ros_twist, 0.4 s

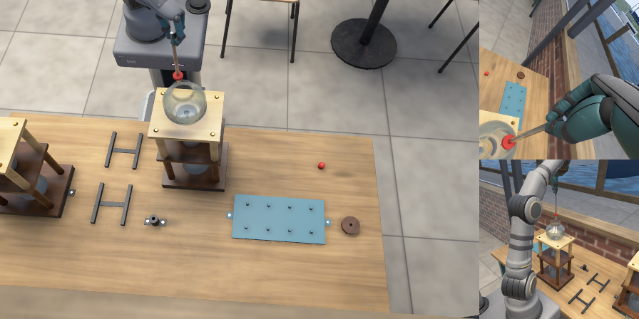R 451 189 618, 1 1 -100, 50 87 1, 0, tips 11 33 104, 17 43 104, 3 48 106. Base. Camera 1016 344 1206, -45 0 -90, -6 100 3

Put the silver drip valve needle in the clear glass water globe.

twist: {linear: {x: -0.003, y: 0.003, z: -0.116}, angular: {x: 0.05, y: -0.03, z: 0.00}}
gripper: {position: 0.000}
thumb: {thumb_x: 0.000, thumb_y: 0.000, thumb_z: 0.000}
index: {index_x: 0.000, index_y: 0.000, index_z: 0.000}
middle: {middle_x: 0.000, middle_y: 0.000, middle_z: 0.000}
cmd_vel: {linear: {x: 0.000, y: 0.000}, angular: {z: 0.000}}
